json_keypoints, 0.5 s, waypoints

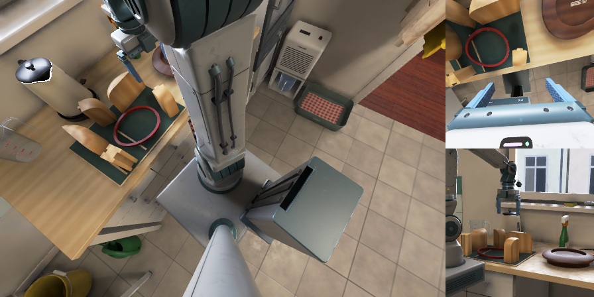R 405 -82 279, 0 0 -100, 0 -100 0, 110. Base. Head -50 69. Camera -39 107 678, 23 -28 -93, -77 -64 0
{"arm": {"points": [405.1, -81.5, 399.2, 404.9, -16.7, 279.1, 404.8, -146.7, 279.2]}, "base": [0.0, 0.0, 0.000], "head": [-0.873, 1.199]}

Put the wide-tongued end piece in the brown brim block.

{"arm": {"points": [403.1, -82.6, 399.2, 403.3, -17.7, 279.1, 403.1, -147.7, 279.2]}, "base": [33.8, 1.3, 0.073]}
